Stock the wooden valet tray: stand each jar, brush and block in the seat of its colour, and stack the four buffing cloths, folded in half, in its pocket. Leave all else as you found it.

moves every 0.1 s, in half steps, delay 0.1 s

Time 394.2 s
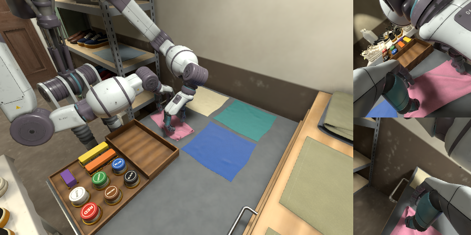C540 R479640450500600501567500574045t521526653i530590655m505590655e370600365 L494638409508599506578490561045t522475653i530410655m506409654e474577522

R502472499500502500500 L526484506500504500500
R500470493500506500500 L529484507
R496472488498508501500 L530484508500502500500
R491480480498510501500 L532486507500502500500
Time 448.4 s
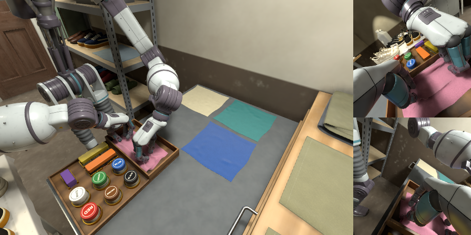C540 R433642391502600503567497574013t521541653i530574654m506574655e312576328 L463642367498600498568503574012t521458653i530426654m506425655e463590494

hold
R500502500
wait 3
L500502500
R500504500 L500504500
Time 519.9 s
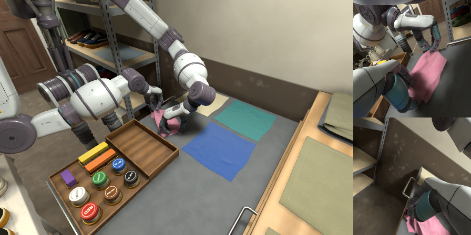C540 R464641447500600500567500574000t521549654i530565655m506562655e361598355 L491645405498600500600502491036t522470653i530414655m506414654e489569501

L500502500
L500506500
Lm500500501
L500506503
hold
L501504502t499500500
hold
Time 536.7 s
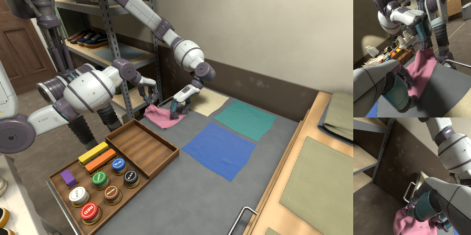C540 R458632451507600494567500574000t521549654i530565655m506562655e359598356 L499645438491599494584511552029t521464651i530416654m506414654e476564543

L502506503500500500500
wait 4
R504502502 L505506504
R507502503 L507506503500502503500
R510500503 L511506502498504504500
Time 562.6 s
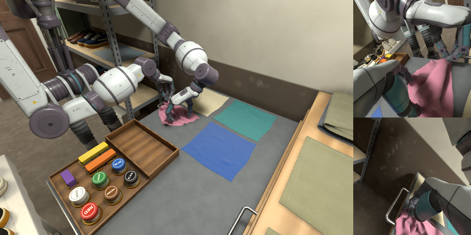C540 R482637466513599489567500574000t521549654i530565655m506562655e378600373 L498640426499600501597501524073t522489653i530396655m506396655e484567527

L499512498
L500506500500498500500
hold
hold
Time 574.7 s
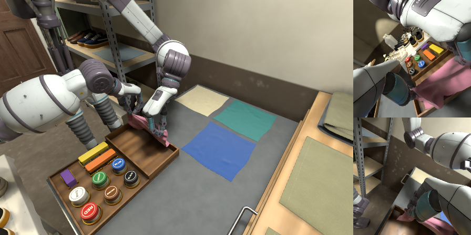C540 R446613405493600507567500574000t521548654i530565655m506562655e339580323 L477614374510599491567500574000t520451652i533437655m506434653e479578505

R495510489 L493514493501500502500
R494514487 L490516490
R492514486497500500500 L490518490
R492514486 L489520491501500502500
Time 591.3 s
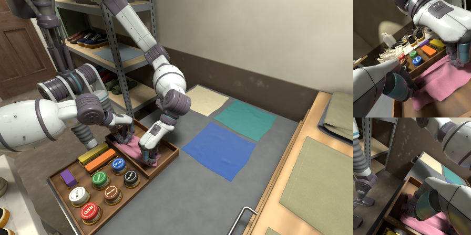C540 R434643389493599492567510574000t521548654i530564655m506561655e322574320 L468643362493599492567511574000t520445653i533434656m506438653e469587491

L500502500t504481492i496516493
hold
hold
Li498517493
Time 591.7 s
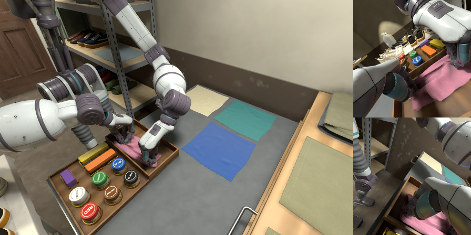C540 R434643389493599492567510574000t521550654i530563655m506561655e323574320 L468642362493599492567510574000t519444652i531434656m506437654e469586491

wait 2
R502498499 L501500502
R502494499501502502500 L501494502
R504486499503502500500 L501486502502500499500
R506478501 L500478500502500496500
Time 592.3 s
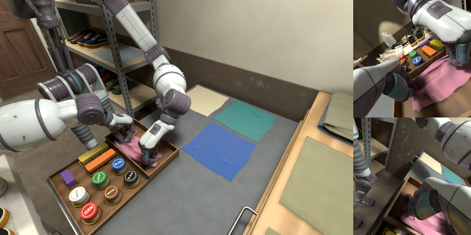C540 R434642389493599493567510573000t521550654i530563655m506560654e323574320 L468642362493599492567510574000t519444652i531434656m506437654e470586492

R507470500504500499500 L500470503502500496500
R508466501504500499500 L498466504502500496500
R510464503506500498500 L499464506501500494500
R511464505506500498500 L501464504501500494500
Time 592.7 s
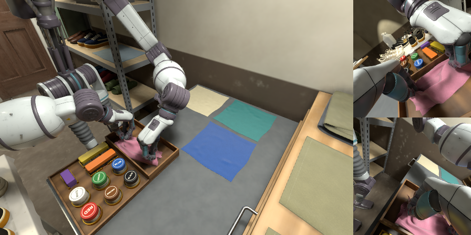C540 R436636389494600495567508574000t521550654i530563655m506560654e324573319 L468636363496600494567507574000t519444652i531434655m506437654e472585492

R511464502507500500500 L503464505503500493500
R511464502507500500500 L505464504503500493500
R514464502506500498500 L503464505501500494500
R512466504504500499500 L503466505501500494500
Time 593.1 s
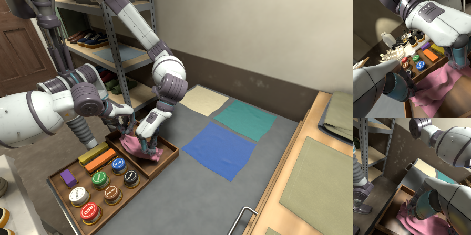C540 R438628390494600500567504574000t521550654i530564655m506560654e325572317 L469628364501600495567503574000t519444652i531434655m506437654e474583493

R512464504504500499500 L505464504501500494500
R511464502504500499500 L504464502
R510464500 L506464501500500497500
R510464500503500500500 L506464501499500496500
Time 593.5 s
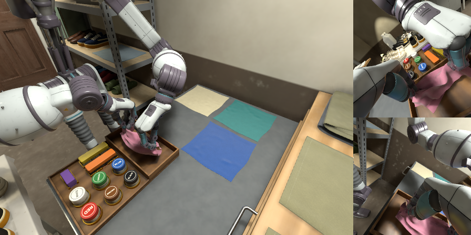C540 R441621391495600503567501574000t521550654i530564655m506560654e328571316 L470621365505600495567501574000t519444652i531434655m506437654e477581494

R510464500 L506462501
R508464501501500502500 L506466501499500498500
R507468503501500502500 L504468499
R507472500501500502500 L504474499499500498500
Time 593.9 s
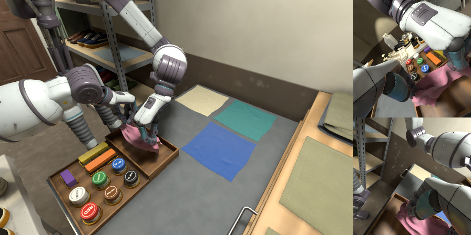C540 R442614391495600504567500574000t521550654i530564655m506560654e331571314 L471614365507600494567500574000t519444652i531434656m506437654e479579494

R506480498 L504480499
R503488500 L503488500
R501494502
hold
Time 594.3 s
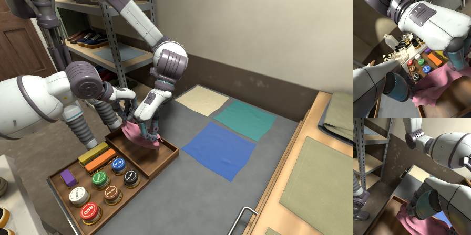C540 R443610391494600504567501574000t521550654i530564655m506560654e333570313 L472610365508599494567499574000t519444652i531434656m506437654e481578493

hold
hold
hold
hold
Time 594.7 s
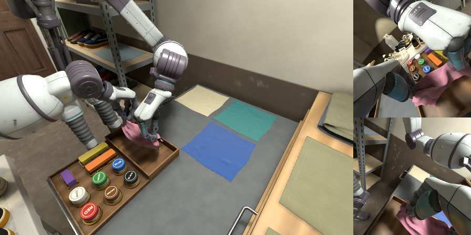C540 R443610391494600504567501574000t521550654i530563655m506560654e333570313 L472610365508600494567500574000t519444652i531434656m506437654e481578493

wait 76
R502500503 L502500503
R505500507 L506498508
R509500513 L513498518
R514500520 L518498526
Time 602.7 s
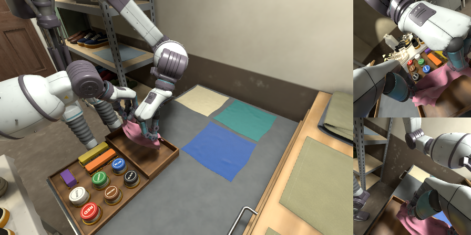C540 R444610391494600504567501574000t521550654i530563655m506560654e334571313 L472610366508600494567499574000t519444652i531434656m506437654e481578494

R518500526 L524498534
R522500531499500498500 L527496539
R524500534 L529496541500500503500
R522500536499500498500 L529496541
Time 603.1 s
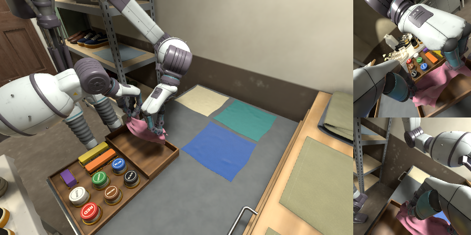C540 R448610397495600504567500574000t521550654i530563655m506560654e338574316 L477610373508600493567500574000t519444652i531434656m506437654e482576500

R522502536 L529500541501500502500
R523506533499500498500 L526506540503500500500
R523512533 L525514539
R520516532499500498500 L526518538503500500500
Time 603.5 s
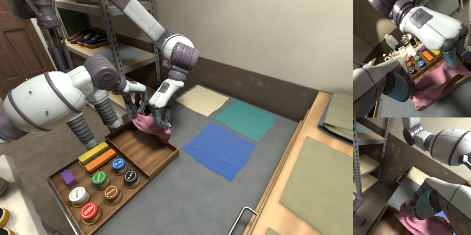C540 R452611404495600504567500574000t521550654i530563655m506560654e345579321 L482610381506600494567500574000t519444652i531434656m506437654e483574508

R519518531 L526520538
R521518530499500498500e519524531 L525518539503500498500
R521520530 L524520537
R520520532499500498500 L524520537503500498500
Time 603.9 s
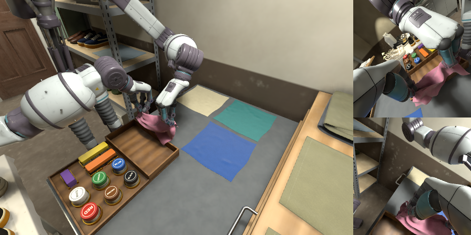C540 R457614410496600503567501574000t521550654i530563655m506560654e350583327 L488614388507600496567498574000t519444652i531434656m506437654e483572515

R521520530 L525520539
R522520531 L524520537503498500500
R519524528499500498500 L524524537503498500500
R518526526 L524524534504500499500
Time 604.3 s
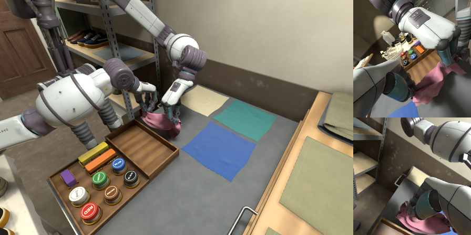C540 R461619416496600502567501574000t521550654i530563655m506560654e354587332 L492618396507600497567497574000t519444652i531434655m506437654e483570521

R516530523498500497500 L526526533
R516530523 L522530531504500499500
R516532523498500497500 L522532531504500499500
R518530522 L519532531504500499500
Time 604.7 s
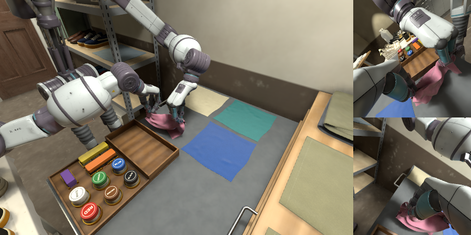C540 R464625421498600501567501574000t521550654i530563655m506560654e357590337 L497624403508600500567495574000t519444652i531434655m506437654e482569525

R514532520498500497500 L522532531504500499500
R509534513 L522534531504498499500
R502538506 L518534526504500499500
R498540497 L513538518503500500500
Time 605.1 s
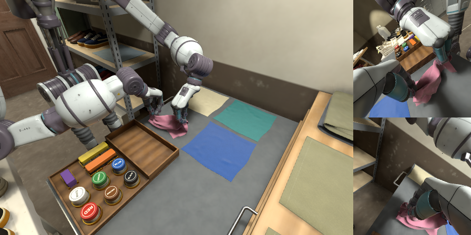C540 R467631424499600500567501574000t521550654i530563655m506560654e358592341 L501630409508600503567493574000t519444652i531434655m506437654e482568528

R490540490498500501500 L503542505501500504500
R488536486495500503500 L497546495499500506500
R488530486495500503500 L492540489496500508500
R490524490495500503500 L491534487496500508500
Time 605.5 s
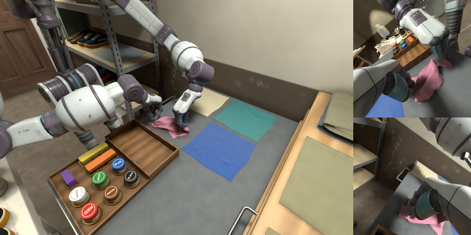C540 R465639422498600498567503574000t521550654i530563655m506560654e356592341 L502639410505600503567495574000t519444652i531434655m506437654e480570527

R493518493 L492522489496500508500
R497510495 L494516492
R498504497498500501500 L500506497498500501500
R499502498
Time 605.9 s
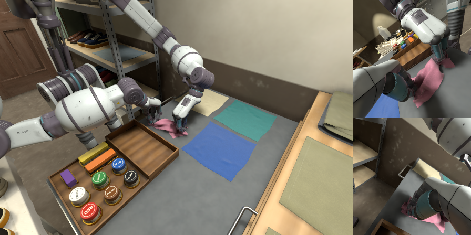C540 R464642421496600496567505574000t521550654i530563655m506560654e355592341 L500643408500600501567499574000t519444652i531434655m506437654e478573525

L500500500
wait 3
Rt502521492i499489495m500496497 Lt504485494i498514494m500504498
Rt501507496i500503499m500506499 Lt503499498i499502498m500495500
Rt500490499i500512500m500516500 Lt503512501i499496498m500486501
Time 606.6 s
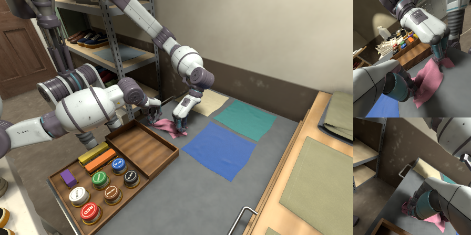C540 R464642421496600496567506574000t521550654i530563655m506560654e355592341 L500643407500600500567500574000t519444652i531434655m506437654e478573525

Rt500485499i500516500m501513500 Lt502520502i500485501
Rt500482501m500515501 Lt503521502i499484500m500487501
Rt500491501m500508501 Lt500512500i500489500
Lt500504500i499495499
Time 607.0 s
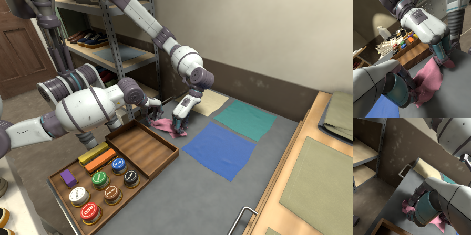C540 R464642421496600496567506574018t521538653i530578655m506576654e355592341 L500643407500600500567500574018t521461653i530422655m506423655e478573525

Li500499500
Lt500499500i500501500
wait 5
R500498500 L500498500498500501500
R500496500 L500496500
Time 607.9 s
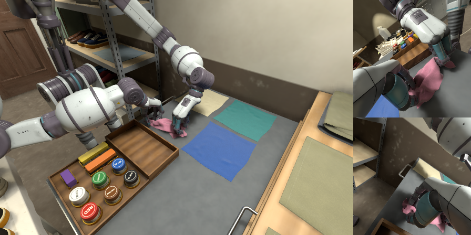C540 R464642421496600496567506574025t521535654i530580655m506580654e355592341 L500643407500600500567500574025t522465653i530419654m506419655e478573525

R501492502498500501500 L500492500498500501500
R501486502 L502488499498500501500
R502480503496500505500 L503482500498500504500
R503476505495500506500 L502478503495500506500
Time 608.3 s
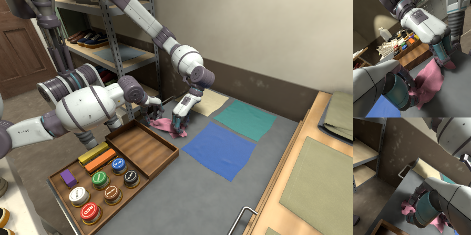C540 R464640421495600495567507574025t521535654i530580655m506580654e356592341 L500641407499600499567501574025t522465653i530419654m506419655e478573525

R507476510491500509500 L505476507490500510500
R510480518488500511500 L506480513485500513500
R512486524485500513500 L509484513481500515500
R512492524485500513500 L508492514481500518500
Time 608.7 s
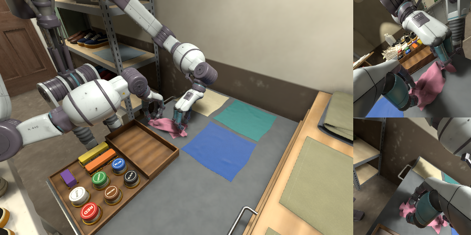C540 R465636423489599489566516573025t521535654i530580655m506580655e363593343 L501636408492599491567512573025t522465653i530419654m506419655e478572528

R510496518488500511500 L507496510484500516500
R506498513493500507500 L505500507490500510500
L501500504495500506500
R501498502498500501500
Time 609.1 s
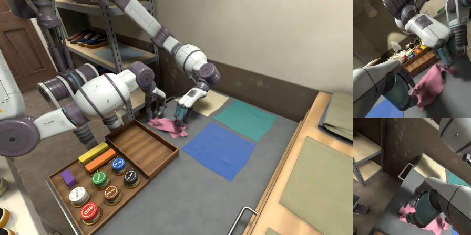C540 R466635426483597482565525572025t521535654i530580655m506580655e372593348 L502636410483597481565525571025t522465653i530419654m506419655e476573530

L500500500
hold
hold
hold
R500502500499500498500 L500500500
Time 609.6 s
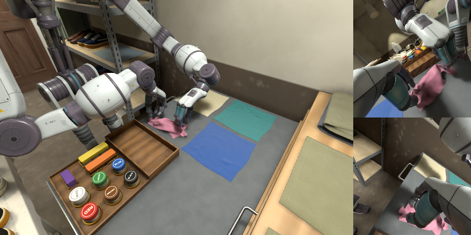C540 R466635426482597481565526571025t521535654i530580655m506580655e373593348 L502636410482597481565526571025t522465653i530419654m506419655e475573530

R499504498496500498500 L500504500
R497510500493500493500 L499510498
R496514498489500488500 L497514500
R494520499486500483500 L496518498
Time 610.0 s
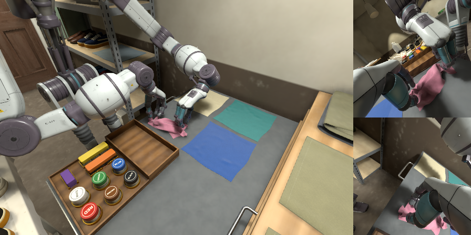C540 R466636426485596478566526571025t521535654i530580655m506580655e372594348 L501637410482596481565526571025t522465653i530419654m506419655e475573529

R495522496482500481500 L494520499
R496522498483500483500 L496522498
R496518498487500485500 L498518501
R497512500492498489500 L500512500
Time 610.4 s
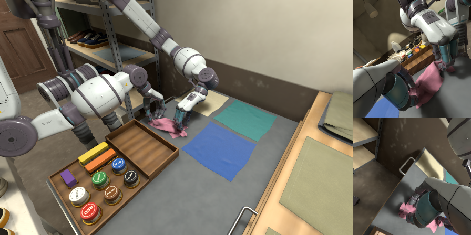C540 R466640425496594467569526567025t521535654i530580655m506580655e368594348 L501641410482596481565526571025t522465653i530419654m506419655e474575528

R500508500495498493500
R500504500496500498500
R500502500 L500502500
hold
